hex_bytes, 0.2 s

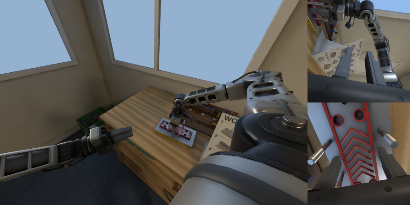R 138 510 427, 0 100 0, -50 0 -87, 68. L -96 329 256, 92 -1 39, 4 -99 -10, 25. Base. Camera 1329, 0 59 81, 100 0 0

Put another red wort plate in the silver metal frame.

80480173F8008008006138008018008127F6C07C65800800800
